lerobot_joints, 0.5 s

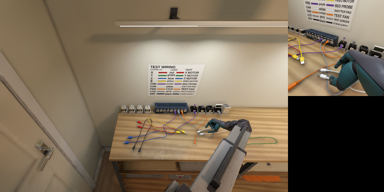R joints 65 77 164 48 -79 -54, 447 -484 907, 11 49 -87, 98 -21 1, 11, tips 15 27 121, 15 69 123, 6 36 87, -8 31 78, -18 32 70. Torso joints 714. Base. Camera 34 143 1704, 74 -23 -64, -30 -95 0
{"j1.pos": 65.1, "j2.pos": 77.3, "j3.pos": 163.7, "j4.pos": 47.7, "j5.pos": -78.6, "j6.pos": -53.5, "grip.pos": 12, "thumb_x.pos": 15.1, "thumb_y.pos": 26.5, "thumb_z.pos": 121.4, "index_x.pos": 14.8, "index_y.pos": 69.2, "index_z.pos": 122.7, "middle_x.pos": 6.1, "middle_y.pos": 36.2, "middle_z.pos": 86.8, "ring_x.pos": -8.4, "ring_y.pos": 31.4, "ring_z.pos": 78.0, "little_x.pos": -18.1, "little_y.pos": 32.1, "little_z.pos": 70.1, "t1.pos": 713.6, "forward.pos": 0.0, "left.pos": 0.0, "turn_left.pos": 0.0}

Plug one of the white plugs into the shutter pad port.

{"j1.pos": 64.7, "j2.pos": 76.2, "j3.pos": 157.2, "j4.pos": 47.7, "j5.pos": -77.9, "j6.pos": -54.4, "grip.pos": 9, "thumb_x.pos": 15.1, "thumb_y.pos": 29.5, "thumb_z.pos": 121.4, "index_x.pos": 14.8, "index_y.pos": 67.2, "index_z.pos": 122.7, "middle_x.pos": 6.0, "middle_y.pos": 36.3, "middle_z.pos": 86.9, "ring_x.pos": -8.5, "ring_y.pos": 30.7, "ring_z.pos": 77.0, "little_x.pos": -17.9, "little_y.pos": 32.4, "little_z.pos": 70.8, "t1.pos": 713.6, "forward.pos": 0.1, "left.pos": 0.2, "turn_left.pos": 0.0}
